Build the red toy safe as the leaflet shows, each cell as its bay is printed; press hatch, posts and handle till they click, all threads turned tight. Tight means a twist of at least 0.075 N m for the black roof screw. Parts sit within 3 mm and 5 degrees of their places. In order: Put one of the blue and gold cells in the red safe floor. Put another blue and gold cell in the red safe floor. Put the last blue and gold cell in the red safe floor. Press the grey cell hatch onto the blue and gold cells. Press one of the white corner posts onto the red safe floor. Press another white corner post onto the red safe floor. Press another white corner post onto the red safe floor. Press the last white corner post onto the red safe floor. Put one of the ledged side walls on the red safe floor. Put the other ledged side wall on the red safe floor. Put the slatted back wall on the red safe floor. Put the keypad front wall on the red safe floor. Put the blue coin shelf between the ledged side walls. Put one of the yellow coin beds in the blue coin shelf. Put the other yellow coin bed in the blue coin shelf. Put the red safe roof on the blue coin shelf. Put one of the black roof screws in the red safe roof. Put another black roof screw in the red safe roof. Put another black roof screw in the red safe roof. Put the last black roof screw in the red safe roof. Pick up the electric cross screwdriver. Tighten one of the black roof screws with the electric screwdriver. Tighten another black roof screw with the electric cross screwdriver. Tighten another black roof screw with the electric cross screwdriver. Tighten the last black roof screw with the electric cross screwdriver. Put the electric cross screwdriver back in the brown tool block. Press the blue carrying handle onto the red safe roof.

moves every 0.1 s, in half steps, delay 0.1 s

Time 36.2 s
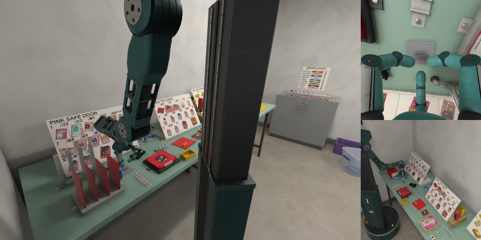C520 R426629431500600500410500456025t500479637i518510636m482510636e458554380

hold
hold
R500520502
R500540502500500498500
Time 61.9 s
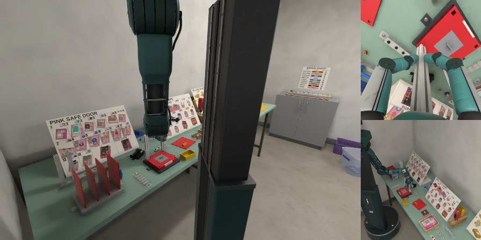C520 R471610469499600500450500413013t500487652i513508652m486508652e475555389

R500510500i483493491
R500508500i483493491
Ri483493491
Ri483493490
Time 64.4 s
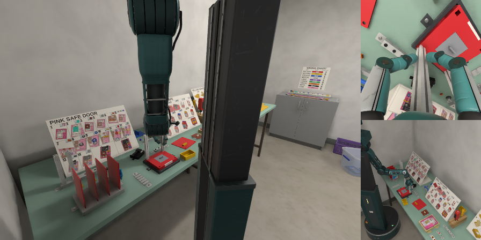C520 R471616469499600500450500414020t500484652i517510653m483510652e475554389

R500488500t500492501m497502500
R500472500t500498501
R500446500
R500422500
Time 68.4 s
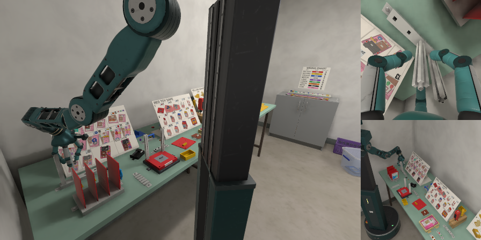C520 R372611410500600500453500412038t500473653i524514653m477513652e425537376

R500528500t500505500i495497500m504498500
R498512500
R500504500t500505500i495497500
Rt500505500i495497500m504498500
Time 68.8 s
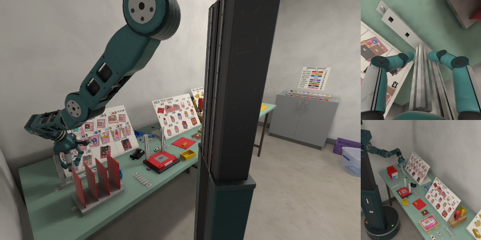C520 R372616410500600500453500412030t500477653i520512653m480512652e422534377

R500500500t500505500i495497500m504498500
Rt500505500i495497500m504498500
Rt500505500i495497500m504498500
Rt500505500i495497500m504498500
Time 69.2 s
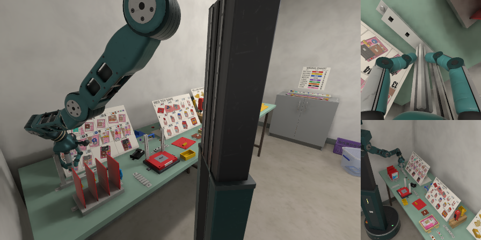C520 R372616410500600500453500412019t500483653i515509653m483510652e422534377

Rt500503500i497498500m504498500
Rt500504498i494497497m505497498
Rt500509495i488493492m511494493
Rt500513492i482490488m517490489
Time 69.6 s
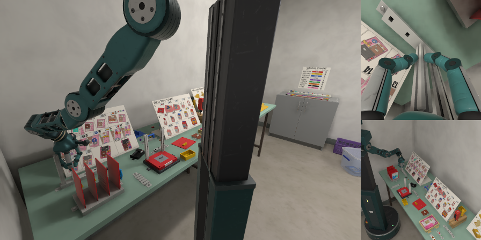C520 R372616410500600500453500412015t500485653i513508653m485509653e422534377

hold
R500494500t500512494i485491491m516491491
R500484500
R503470503
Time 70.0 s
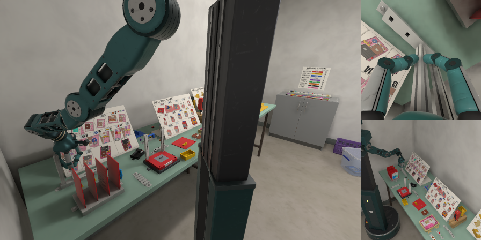C520 R372616410500600500453500412013t500486652i512507652m485509652e422534377

R509462504
R534460514
R564464526
R594468537498502500500
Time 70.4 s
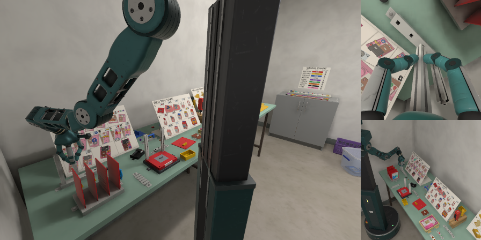C520 R376608412500600500453500412013t500486652i512507652m485509652e428540376

R614470540
R626474539499500498500
R632478534
R633486528
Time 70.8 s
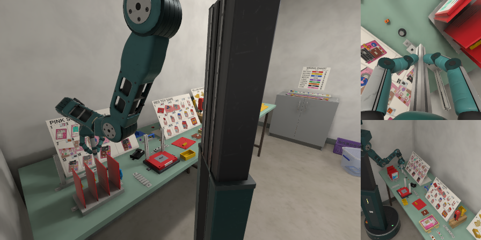C520 R400602421500600499452499412013t500486652i512507652m485509652e447551376

R633494520
R636502515502500499500
R635506511
R633508510
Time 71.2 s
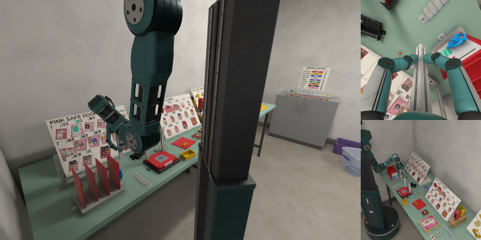C520 R425600425500600499452499412013t500486652i512507652m485509652e467558370

R633510510
R631514513
R626516514
R606520514
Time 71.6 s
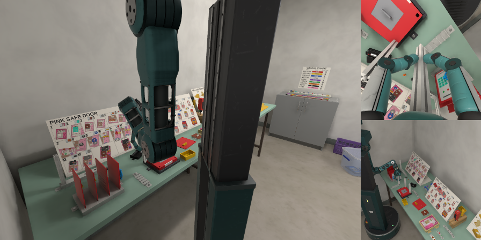C520 R456603428500600499452499412013t500486652i512507652m485509652e481560359

R578522511
R543522509i485493491m516490490
R517520504i485493491m516490490
R501514502500498500500i485493491m516490490
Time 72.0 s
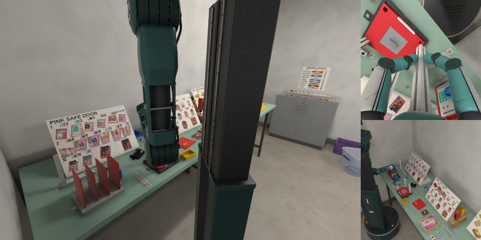C520 R471607430500600500452500412013t500486652i512507652m485509652e483560353

Rt500511494i485493491
Rt500509496i488495494m513492493
R500500500t500507497i489496495m511493494
Ri489496495m511493494
R502504499502500500500i489495494
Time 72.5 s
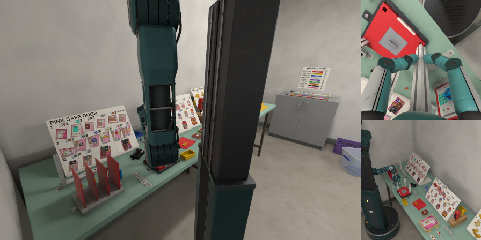C520 R470609430500600499453500412014t500486652i512507652m485509652e483560353

R504506499501502502500i489495494m511493494
R504508499501502502500i489495494m511493494
R502508499i489496494m511493493
R500510500i489496494m511493493
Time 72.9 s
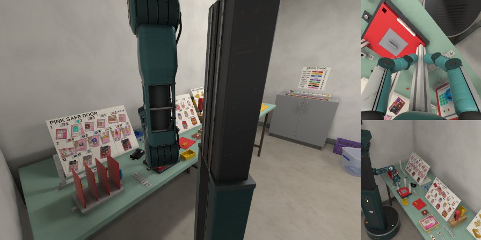C520 R471610430499600500452500412014t500485652i512507652m485509652e483560352

R500512500i489496494m511492493
R500510500i489496495m511493494
Rt499508496i489496495m512492494
Rt499510495i487495494m513491493
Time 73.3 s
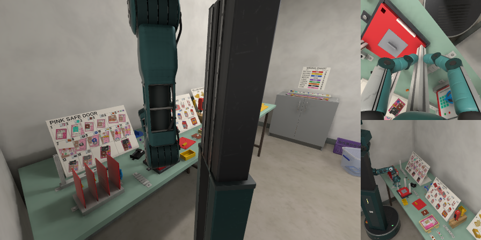C520 R471611430499600501452500412014t500486652i512507652m485509651e484560352

Rt499511494i485494492m515490492
Rt499512494i484493491m516490491
R500502498i484493491m516490491
R500496500502500499500i485493492m515490492
R500494500503498497500i485493492m515490492
R498494500503498495500t499509496i488495494m513491493
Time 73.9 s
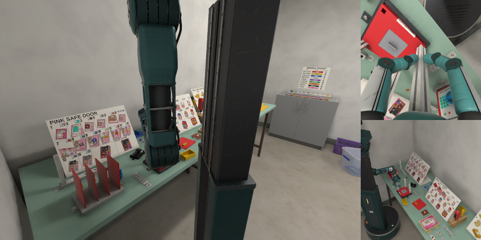C520 R471611430499600502452501412013t500486652i512507652m485509651e484560351

R499496498503498495500t499507497i489496495m512492494
Rt499507497i489496495m512492494
R500498500t499508496i489496495m512492494
Rt499508496i489496495m512492494
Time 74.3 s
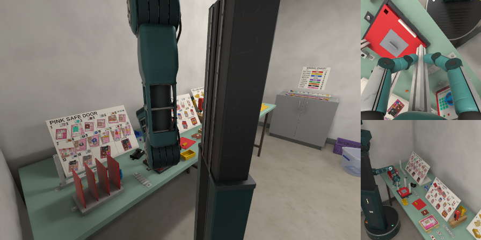C520 R471610430502600504454504411014t500486652i512507652m485509652e484560350

Rt499508496i489496495m512492494
R500500500498500501500i489496495m512492494
R500502502495500503500t499508496i489496494m512492493
Rt499508496i489496494m512492493
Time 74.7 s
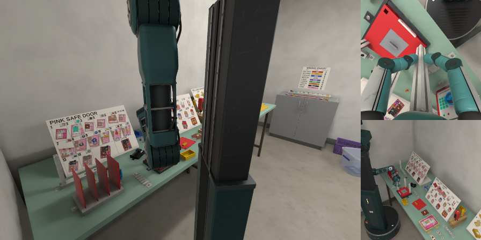C520 R471610430502600502454503411014t500486652i512507652m485509652e484560351

R500502500t499508496i489496495m512492493
R500506498t499508496i489496495m512492493
R500510498500502500500t499508496i489496495m512492493
R500508500t499508496i489496495m512492493
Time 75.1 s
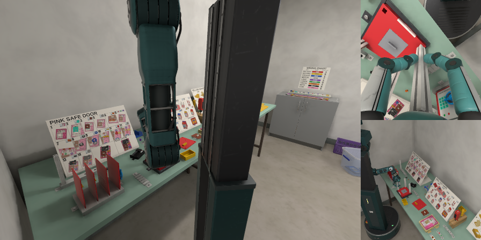C520 R471611430501600501453502412014t500486652i512507652m485509652e484560351

Ri489496495m512492494
Ri489496495m512492494
R500500500i489496495
Rt499508496i489496495m512492493
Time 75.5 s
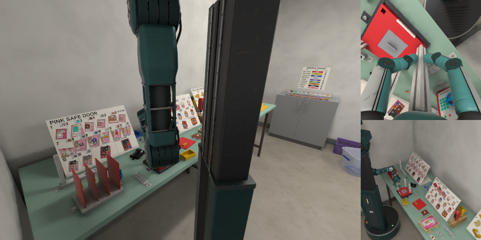C520 R471612430501600501453502412014t500486652i512507652m485509652e484560351

R500506500t499508496i489496495m512492493
R500514500t499508496i489496495m512492493
R500518500t499508496i489496495m512492493
R500518500t499508496i489496495m512492493
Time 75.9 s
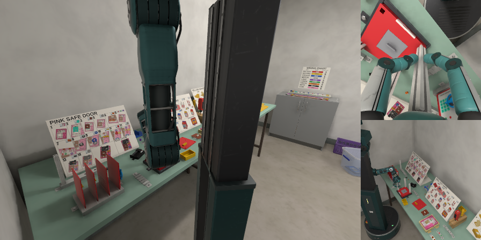C520 R471614430501600501453502412014t500486652i512507652m485509652e484560351

R500522498t499509496i488496494m513491493
R501526496t499510495i486495493m514490492
R501526496t499511495i484494492m515490492
Rt499510495i484494492m516490491
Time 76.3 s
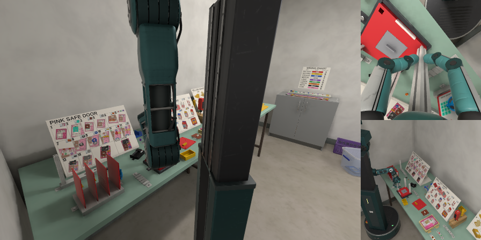C520 R471616430501600502453502412013t500487651i512507652m485509651e484560351

Rt500510495i484491491m515491492
Rt500510495
Rt500509496i486492492m514492493
R499510498t500504498i493496497m507496497
R499502498t500499500i500500501m501500500
R499500498t500499500i501501500m499500500
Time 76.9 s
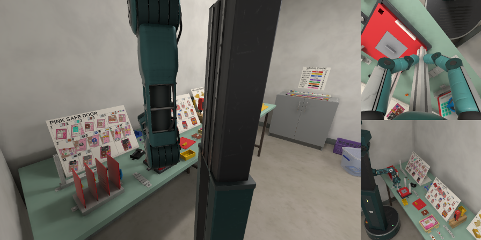C520 R471616430501600502453502412013t500487651i512507651m485509651e484560351

Rt500499500i501501500m499501500
Rt500498500i502501500m499501500
Rt500496500i503502500m497502500
Rt500490500i508504500m493504500
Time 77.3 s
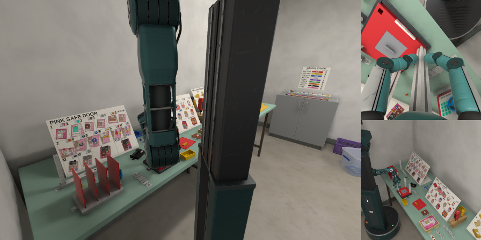C520 R471616430501600501453502412017t500485651i514508652m483510652e484560351

Rt500490501m494503501
Rt500494501m497502501
R500494500m500500501
R500478500
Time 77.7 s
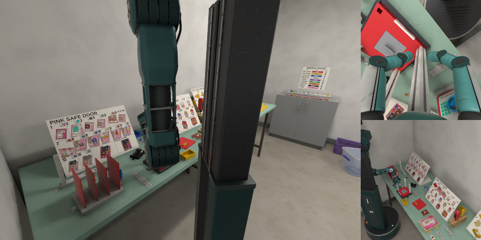C520 R471616430501600501453502412034t500475652i521512652m477513652e484560351

R500458500
R500430500
R500410500
R500410500
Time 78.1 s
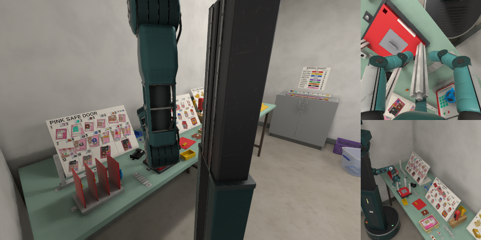C520 R471607430501600502453502412034t500475652i522513652m478513653e484560352

R496424499498498500500
R480442497498494500500
R455460491498486500500t500498500i502501500m498501499
R420472482500478500500
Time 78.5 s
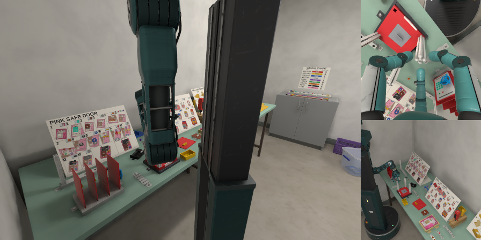C520 R469591430501600502454502411034t500475652i522513652m478513653e482560356

R391482475500470500500m499501500
R374490469498464501500
R368496466498464501500
R368500466498464501500
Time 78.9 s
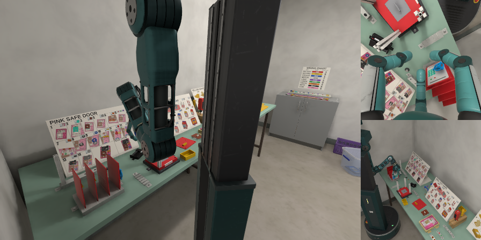C520 R449586424501600502474502404038t500473652i524514652m476514652e480560361

R368502466498462501500
R366502465498462501500
R367502463498462501500
R367502463497464503500
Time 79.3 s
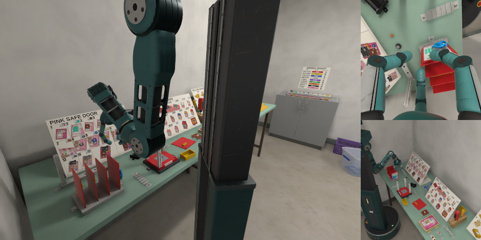C520 R421586417501600501500501400038t500473652i524514652m477514653e470559366

R368502466499464504500
R366504467500462502500
R368506468500462502500
R370508468499464504500
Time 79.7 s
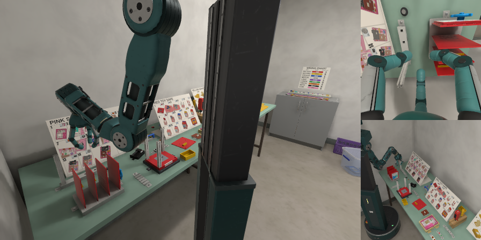C520 R397587410501600501524500403038t500473652i524514652m477514653e454555370

R380510470499466504500
R402510478500472502500
R429510487500480502500
R464506495
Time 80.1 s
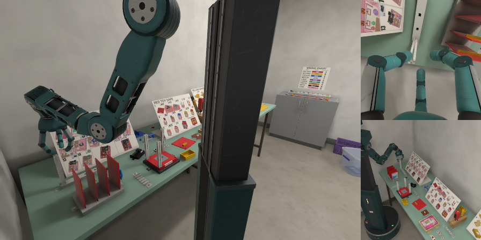C520 R369589402501600500549500413038t500473652i524514652m477514653e439548370

R490502500
hold
hold
R502526500
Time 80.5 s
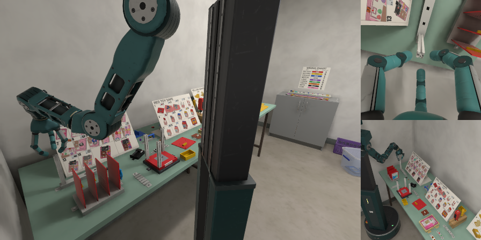C520 R364589402500600500553500415038t500473652i524514652m477514653e436546371

R502552500
R502570500
R500572502
R500574500
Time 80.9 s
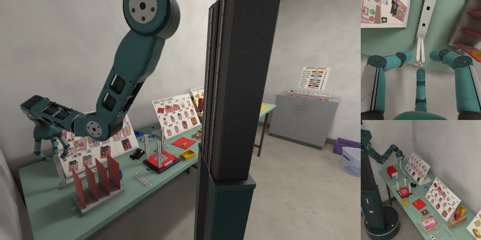C520 R365598402500600500553500415038t500473652i524514652m477514653e438547370

R500572500
R500558500
R500544500t500502500i498499500m503499500
R500524500t500504500i496498500m504497500
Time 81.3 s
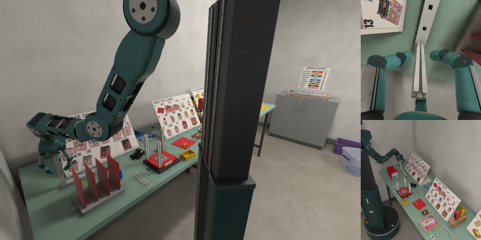C520 R365612402500600500553500415038t500473652i524514652m477514653e437547370

R500510500
R500502500t500504500i496498500m505497500
Rt500504500i496498500m505497500
Rt500504500i496498500
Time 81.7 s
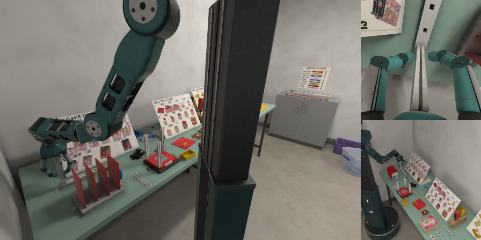C520 R365617402500600500553500415029t500477652i520512652m481511653e437547370

Rt500504500i496498500m505497500
Rt500504500i496498500m505497500
Rt500504500i496498500m505497500
R500500500500502500500t500504500i496498500m505497499
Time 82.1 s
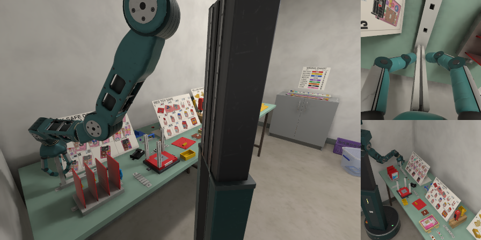C520 R365616402500600500553500415018t500482652i516509652m486508653e437547370

Rt500502499i496498498m505497497
Rt500507496i490494494m510494493
Rt500511494i484491490m516491490
R500498500t500512493
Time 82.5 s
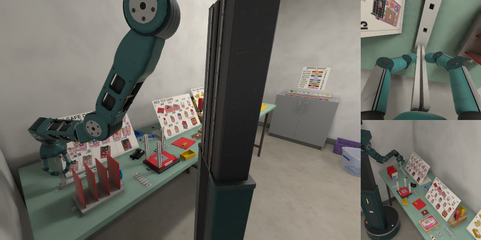C520 R365616402500600500552500415015t500483652i515508652m488507652e437547370

R500492500t500512494
R500482500m513493492
R502466499i486491492
R505450495500504500500i486491492m512493493
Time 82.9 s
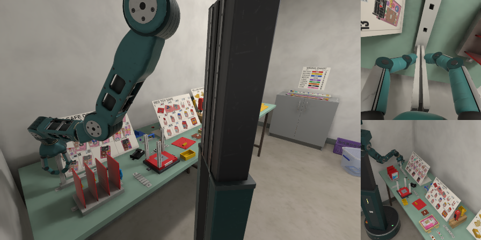C520 R365616402500600500552500414012t500484652i513508651m490506651e437547370

R514434485500516500500
R525424473500528500500
R536414463499538498500
R539412460499542498500i487491492
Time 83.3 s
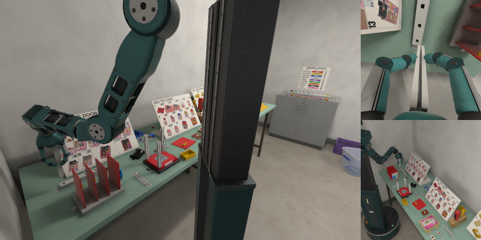C520 R367602399499600500542501409012t500484652i513508651m490506651e440549368

R533428465499536498500i487490492
R525450475499528498500i487490492m511493493
R512474486i487490492m511493493
R503490495500506498500i487490492m511493493
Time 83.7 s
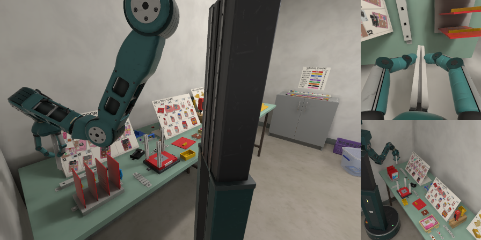C520 R374588392499600500520500402012t500484652i513508651m490506651e440549365

Ri487490492m511492493
R500500500i487490492m511492493
Ri487489492m511492494
Rt500513494i487489492m511492494 B500500494
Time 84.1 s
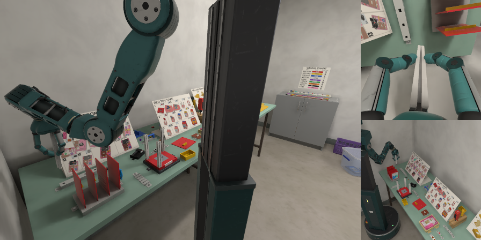C520 R375585391500600500515500401012t500484652i513508651m490506651e440549365

Ri487489492m511492494 B500500484
Ri487489492m511492493 B500500471
R501500502i488489492m511492493 B500500460
R501500504i488489492m511492493 B500500449
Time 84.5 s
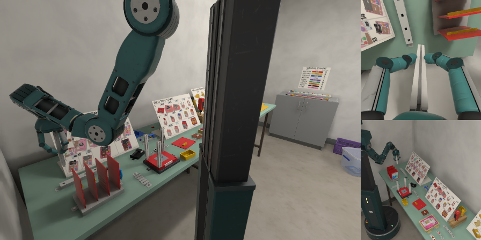C520 R376585396500600500511500401012t500484652i513508651m490506652e440549368

Ri488489492m511492493 B500500441
Ri488488492m510492493 B500500433
Ri488488492m510492493 B500500427
Ri488488492m510492493 B499500422
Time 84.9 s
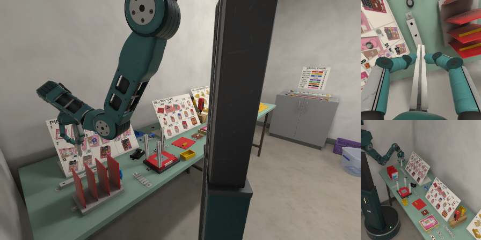C520 R384586417500600500495500400012t500484652i513508651m490506652e442549378

Ri488488491m510492493 B499500420
R502500500i488488492m510492494 B499500419
Ri488488492m510492494 B499500420
Ri488488492m510492494 B499500423
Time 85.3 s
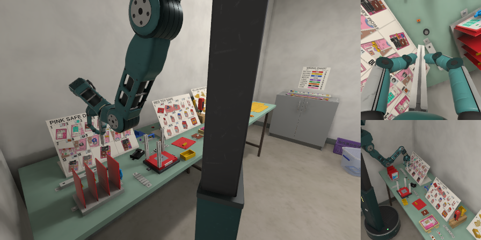C520 R400586443500600500472500404012t500484652i513508651m490506651e447549391

Ri489488492m510492493 B499500428
Ri489488492m510492493 B499500434
Rt501514493i489488492m509492494 B498500442
Ri489487492m509492494 B499499451
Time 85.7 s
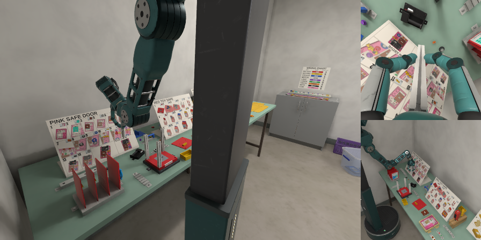C520 R420586462500600500452500412012t500484652i513508651m490506651e455549402

Ri489487492m509492494 B499499461
R498500500i489487492m509492494 B499499473
R496500499t501513493i489487492m509492494 B499499485
R497498497i489487492m508492494 B497499494
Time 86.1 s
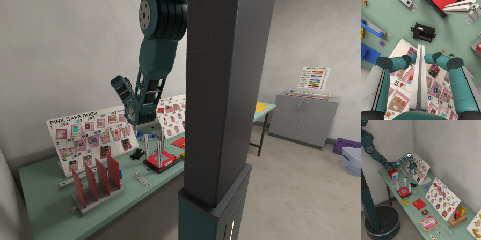C520 R433586471500600500442500419012t500484652i513508651m490506651e460549407

Ri489487492m508492494 B488499495
Ri489487492m508492495 B475500489
Ri489487492m508492495 B462500476
R512494495i489487492m508492495 B451501467
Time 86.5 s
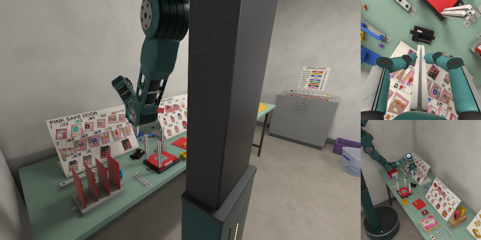C520 R436586469500600500441500419012t500484651i513508651m490506651e464549404

Ri489487492m508492495 B442502462
Ri489487492m508492495 B437503459
Ri489487492m508492495 B435504460
Ri489487492m508492495 B437504463
